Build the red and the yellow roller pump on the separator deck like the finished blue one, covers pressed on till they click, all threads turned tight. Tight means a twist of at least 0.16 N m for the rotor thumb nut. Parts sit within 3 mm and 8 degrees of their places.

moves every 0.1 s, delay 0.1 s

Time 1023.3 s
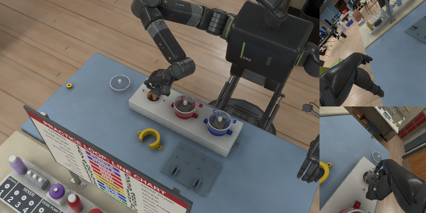C555 R497771464501600501413501548025t516520607i517574607m507545563r490542556l478541551e486697517 L630757372500600500553500585096t515512623i521394624m504394625r487393622l472396602e718727410

R494508511
hold
R500500501500500500500
hold
hold
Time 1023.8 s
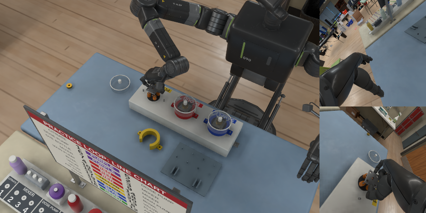C555 R494775470500600500415500553025t516520607i517574607m507545563r490542556l478541551e485700522 L630757372500600500553500585096t515512623i521394624m504394625r487393622l472396602e718727410

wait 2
R502500500498501497500
R502500500497501495500
R502500500
R501499500499500499500
R500499500499500500500
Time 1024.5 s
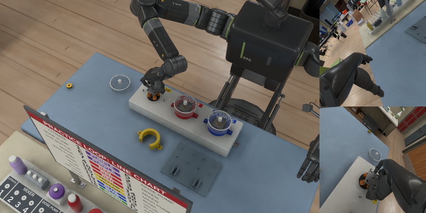C555 R494776470504600498416505554025t516520607i517574607m507545563r490542556l478541551e484701524 L630757372500600500553500585096t515512623i521394624m504394625r487393622l472396602e718727410

R500499501
hold
hold
hold
R500500501499500499500
R500503501497500498500
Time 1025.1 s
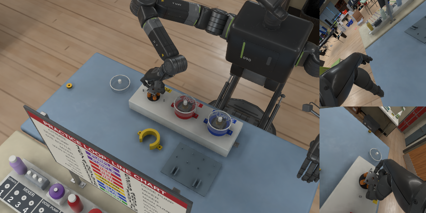C555 R494776470504600497416505554025t516520607i517574607m507545563r490542556l478541551e484702525 L630757372500600500553500585096t515512623i521394624m504394625r487393622l472396602e718727410

R500505502
R500505502498499499500
R500505501
R500505501
R501505501
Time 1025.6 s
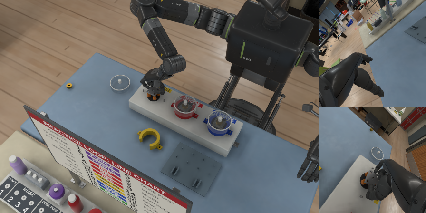C555 R494778470507600493416509553025t516520607i517574607m507545563r490542556l478541551e484704527 L630757372500600500553500585096t515512623i521394624m504394625r487393622l472396602e718727410

R501505501
R500504501
hold
R500500501
hold
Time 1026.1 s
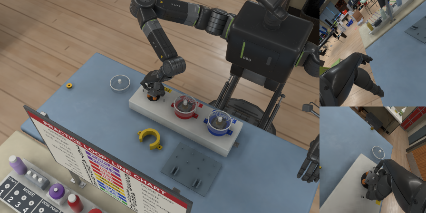C555 R494781470507600493415509553025t516520607i517574607m507545563r490542556l478541551e483705526 L630757372500600500553500585096t515512623i521394624m504394625r487393622l472396602e718727410

hold
Rt501504499i500496500
Rt500501500i500499500
Rt500499500i500501500
Rt499498500i500502500
Ri500502500
Rt499497500i500503500
Rt499495502i499504502m500499503r500499502l500499501
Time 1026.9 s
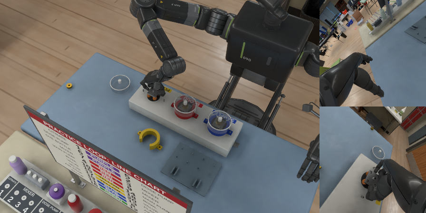C555 R494781470507600493415509553027t516518607i516576607m507545563r490542556l478541551e483705526 L630757372500600500553500585096t515512623i521394624m504394625r487393622l472396602e718727410

Rt500496502m500499506r500499504l500499503
Rr501497505l501498506
Rm500500506r500499506l500500504
R500497501m500500506l500500502
R500490501r500501503l500500502
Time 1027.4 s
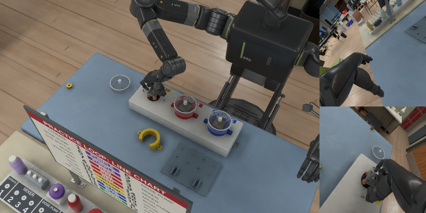C555 R494781470507600493415509553033t515514609i516579609m507544569r490540562l478540556e483705526 L630757372500600500553500585096t515512623i521394624m504394625r487393622l472396602e718727410

R501484501r500500502
R501487501r500500502
Rl501500502
hold
hold
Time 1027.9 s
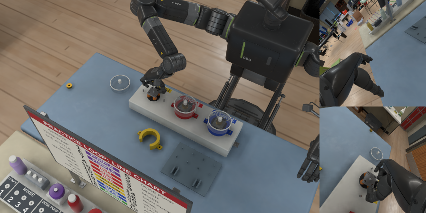C555 R495776470507600493415509553033t515514609i516579609m507544574r490540566l479540559e484703528 L630757372500600500553500585096t515512623i521394624m504394625r487393622l472396602e718727410

R500499500i500501501m500500501
Rt501498504i500504506m499500506
Rt503491511i502513513m498506525
Rt501483515i504520514m498531545
Rt499478510i506517509m496555543
Rt498484503i506511502
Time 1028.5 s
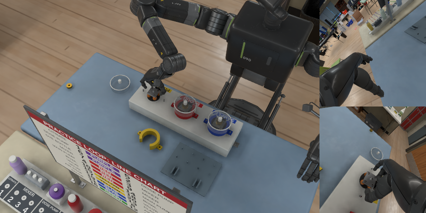C555 R494776470507600493416509553053t518504620i517594623m505550601r490540566l479540559e484703528 L630757372500600500553500585096t515512623i521394624m504394625r487393622l472396602e718727410

Ri505505499m503537506
Rt499497499m504523500
Rm503509499
hold
R498497502t500508501i500497500m500495500
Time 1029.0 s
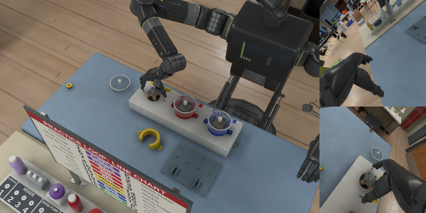C555 R494777470507600494416509553096t515488623i524604625m506608625r490540566l479540559e484703528 L630757372500600500553500585096t515512623i521394624m504394625r487393622l472396602e718727410

R490491504500498501500t500514501i500492500m500490500
R480485506501496501500t500516501i500490500m500487500
R466482509501492501500t500513500i500493499m500488500
R454484512500490501500t500514500i500492499m500488500
R446494515500488501500t500514500i500489500m500488500
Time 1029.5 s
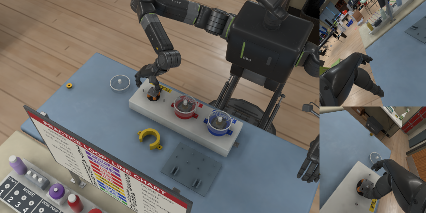C555 R487772471506600495412508548074t515505624i524592626m506594625r490540566l479540559e484705535 L630757372500600500553500585096t515512623i521394624m504394625r487393622l472396602e718727410

R442505516500487502500t500513500i500488500m500488500e503532537
R440512516501487502500t500504500i500488500m500488500e503533532
R439514516501487502500t500502500i500490500m500490500e504528527
R440514516500487503500t500501500i500495500m500495500
R441515516500486503500t500502500i500497500m500497500
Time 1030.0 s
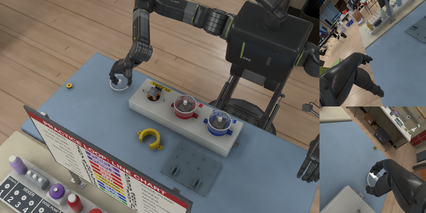C555 R457774479506600497404506527042t515518624i524576625m506576625r490540566l479540559e486719553 L630757372500600500553500585096t515512623i521394624m504394625r487393622l472396602e718727410

R441515516500486503500t500499500m500499500l500499500
R441514515500487503500t500504499i500496499m500497499r500500499l500500499
R440515516500487502500t500502500i500499500m500499500r500500501l500500501
R440515515500487502500t500503500i500498500m500499500r500500499l501500500
R440514515499487503500t500506500i500497500m500497500r500500498l500500499
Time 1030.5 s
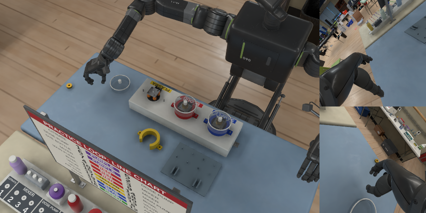C555 R426782488504600499400504503035t515522624i524571625m506572625r490540566l479539559e487723557 L630757372500600500553500585096t515512623i521394624m504394625r487393622l472396602e718727410

R441514514499487503500t500499500i500501500m500501500r500500501l500499500
R446513513500487502500r500500501l500500501
R453511511500489503500
R466510508499492503500
R478509505
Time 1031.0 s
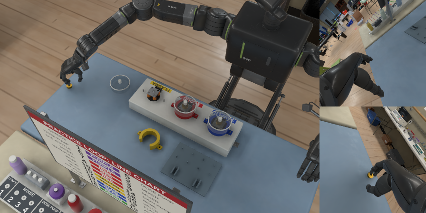C555 R397790495502600500402502481036t515521624i524572625m506573625r490540566l479539560e483723545 L629757372500600500553500585096t515512623i521394624m504394625r487393622l472396602e718727410

R490505501500498502500
R497501499
hold
hold
hold
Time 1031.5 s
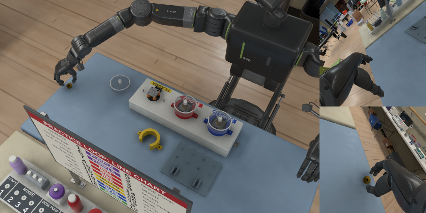C555 R391793496500600500403500477037t515521624i524572625m506573625r490540566l479539560e482725539 L629757372500600500553500585096t515512623i521394624m504394625r487393622l472396602e718727410

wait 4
R502498500
R503497500
hold
R501498500
hold
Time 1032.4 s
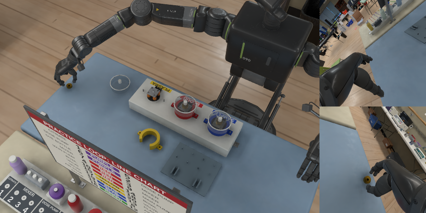C555 R392793496499600500403500477037t515521624i524572625m506573625r490540566l479539560e482725540 L629757372500600500553500585096t515512623i521394624m504394625r487393622l472396602e718727410

hold
R501503498
R501508496
R501510496
R501509499
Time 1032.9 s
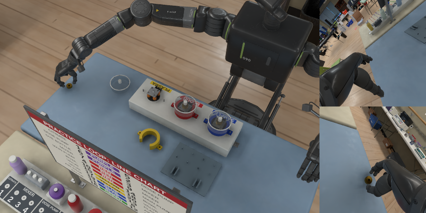C555 R392795495499600500403500477037t515521624i524572625m506573625r490540566l479539560e482726538 L629757372500600500553500585096t515512623i521394624m504394625r487393622l472396602e718727410

R501505500
R501501500499500500500
hold
hold
hold
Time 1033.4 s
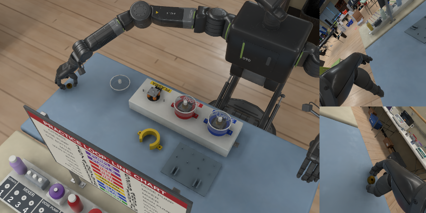C555 R392798495500600500403500477037t515521624i524572625m506573625r490540566l479539560e481727537 L629757372500600500553500585096t515512623i521394624m504394625r487393622l472396602e718727410

Rt500505500i500495500m500496500
hold
Ri500495500m500496500
Rt500503500i500495500m500496500
Rt500503500i500495500m500496500
Rt500503500i500495500m500496500
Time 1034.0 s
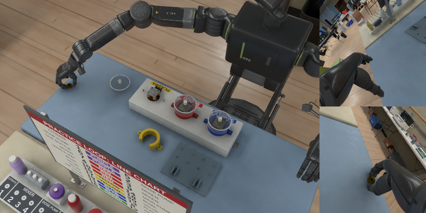C555 R392798495500600500403500477025t515526624i524565625m506567625r490540566l479539560e481727537 L629757372500600500553500585096t515512623i521394624m504394625r487393622l472396602e718727410

Rt500504500i500495500m500496500
Rt500499500i500500499m500496500
Rt500503499i500498499m500499499
Rt501509498i499496499m500498499r500500498l500500498
Rt501513497i499495499m500497498r500500497l501500497
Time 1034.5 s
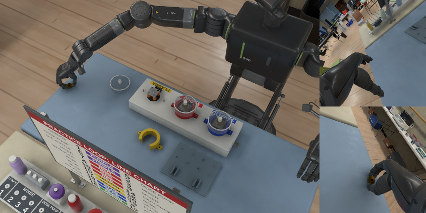C555 R392798495500600500403500477022t515526624i524563625m506564625r490540566l479539560e481727537 L629757372500600500553500585096t515512623i521394624m504394625r487393622l472396602e718727410

Rt501509498m500497499
Rt501509498i499495499m500496499r500500497l501501497
Rr500500497
Ri499494499l500500498
Ri499494498r500500497l500500498
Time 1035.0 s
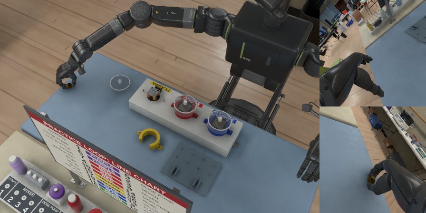C555 R392798495500600500403500477020t515528624i524562626m506564625r490540561l479540555e481727537 L629757372500600500553500585096t515512623i521394624m504394625r487393622l472396602e718727410

Rt501510498m500495498l500500498
R501497501r500501497l500501498
R504488500500497500500l500501498
R510478498500493500500t501511497r500501498l500501498
R523477495500483500500
R537483492500474500500t501512497r499501499l500501499
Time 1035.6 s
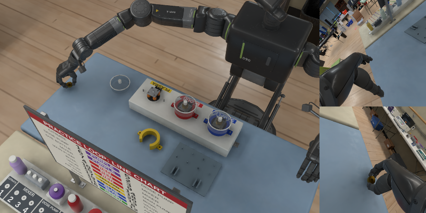C555 R393794494500600500404500473020t515528624i524562625m506564625r490541558l478541552e482726541 L629757372500600500553500585096t515512623i521394624m504394625r487393622l472396602e718727410

R546486490500467500500i499494498
R549486489500463500500t501512497i499493498m500495498r500501499
R550485489500462499500r500501499
R551485488500462499500
R550485488499462499500
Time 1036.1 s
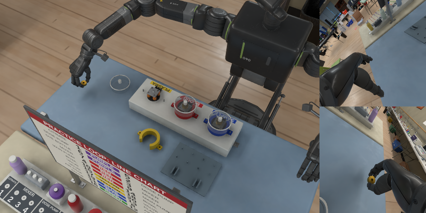C555 R415787490499600501433500425020t515528624i524561625m506564625r490542556l478542551e488726559 L629757372500600500553500585096t515512623i521394624m504394625r487393622l472396602e718727410

R551486488499462499500
R551485488500462499500
R550486488500462499500
R551486488500462499500
R551486488500462499500
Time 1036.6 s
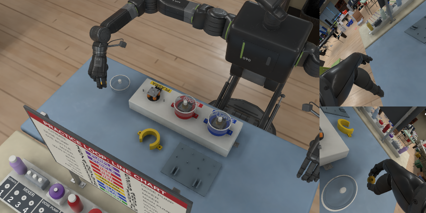C555 R440780483499600500494500400020t515528624i524561625m506564625r490542556l478542551e491727564 L630757372500600500553500585096t515512623i521394624m504394625r487393622l472396602e718727410

R550486488500462499500
R550486488500462499500
R551486488500462499500e492493486
R551486488500462499500t503512497r500501500e491491483
R550486488500462499500e490490480
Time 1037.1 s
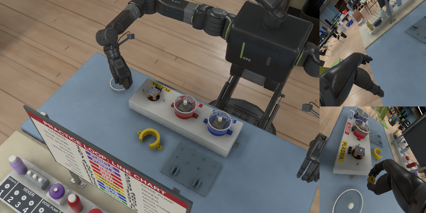C555 R465773477499600500557500418019t515528624i524561625m506564625r490542556l478542551e489726561 L629757372500600500553500585096t515512623i521394624m504394625r487393622l472396602e718727410

R550487488501462499500e489490476
R547490489501465499500e491490476
R541495490501470499500e492491477
R530502493500478499500e495494483
R520507496500485499500
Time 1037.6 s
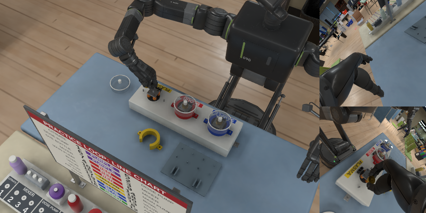C555 R489768472499600500594501467020t516528624i524562625m506564625r490543556l478542551e485721550 L630757372500600500553500585096t515512623i521394624m504394625r487393622l472396602e718727410

R510506499
hold
R501499501500500500500
hold
hold
R500499500
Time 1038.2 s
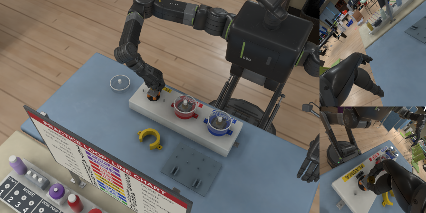C555 R494770471500600500598500480020t516528624i524562625m506564625r490543556l478542551e484720547 L630757372500600500553500585096t515512623i521394624m504394625r487393622l472396602e718727410

Rt501513497
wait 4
R500499501
hold
R500500501
hold
hold
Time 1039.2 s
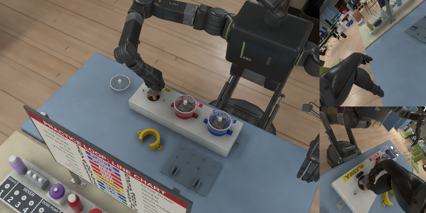C555 R494770471500600500598500480019t516528624i524562625m506564625r490543556l478542551e484720546 L630757372500600500553500585096t515512623i521394624m504394625r487393622l472396602e718727410

hold
R501499500
R501501499
R501503498
R501504498
R501505499
R501505501
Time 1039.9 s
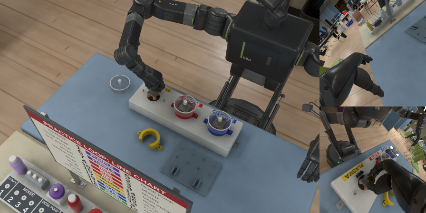C555 R494772470500600500598500480019t516528624i524562625m506564625r490543556l478542551e484720546 L630757372500600500553500585096t515512623i521394624m504394625r487393622l472396602e718727410

R500503501
hold
hold
R500499501
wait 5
R501499500500507500500t501514495i499492497m499494498
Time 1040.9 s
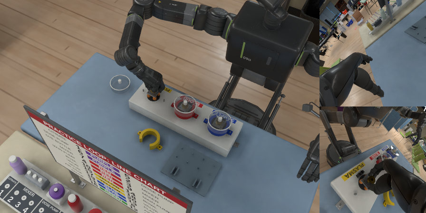C555 R494773470500600500598500480019t516529624i524562625m506564625r490543556l478542551e484721546 L630757372500600500553500585096t515512623i521394624m504394625r487393622l472396602e718727410

R501499499500516500500t501517495i499491497m499493498
R501499499499532500500
R500499499499546500500t502519494i498491497m500492497
R500499500500554500500
R500499500500554500500
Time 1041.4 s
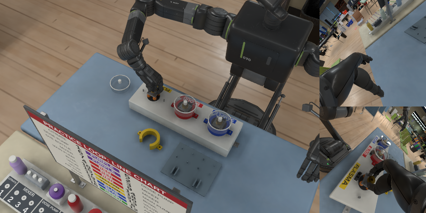C555 R494773470500600500581500442019t515529624i525561625m506564625r490543556l478542551e487724556 L630757372500600500553500585096t515512623i521394624m504394625r487393622l472396602e718727410

R500499500499553500500
R500499500499550500500
R500499500500548500500
R500500500500547500500e505504507
R500500500500547500500
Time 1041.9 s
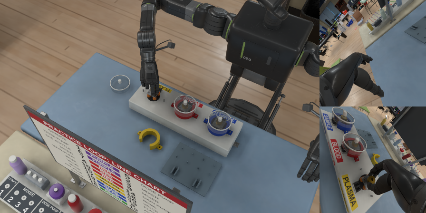C555 R495773469500600500504500400019t515529624i524561625m506564625r490543556l478542551e495728571 L630757372500600500553500585096t515512623i521394624m504394625r487393622l472396602e718727410

R499499501500546500500
R499499501500545500500t504517495i498490497m499491497
R499499501500530500500
R499499501500513500500
R500499501500503500500
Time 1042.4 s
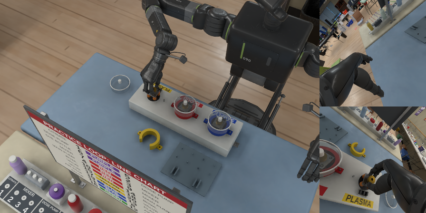C555 R495773469500600499436500423019t516529624i524562625m505564625r490543556l478542551e492727566 L630757372500600500553500585096t515512623i521394624m504394625r487393622l472396602e718727410

hold
hold
Rt501510497i499494498m500495498
R499500502t500501500i500499500m500499500
R496500504501498500500t500499500i500501500m500501500
R493500506501496500500t500499500i500502500m500502500
